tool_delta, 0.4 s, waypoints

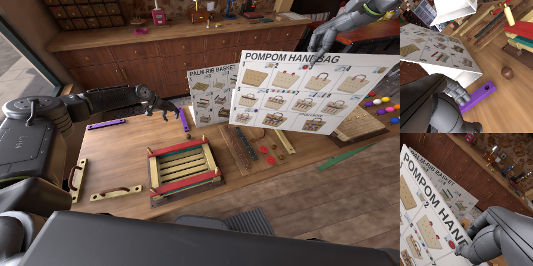R 338 191 420, 1 99 -10, -14 10 99, 0, tips 13 30 104, 16 42 105, 4 38 103, -9 35 99, -22 39 91. L -151 520 484, 0 100 0, -92 0 -39, 38, tips 13 -14 105, 17 -64 105, 3 -65 105, -11 -65 102, -23 -67 92. Base. Camera 603, 0 80 60, 100 0 0

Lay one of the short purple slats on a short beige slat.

R498498498t501524489i500487494m501491494r500501500l500500500 L503499498500500499501t500501500i501500500m500500500r500500500l500500500 B508507491
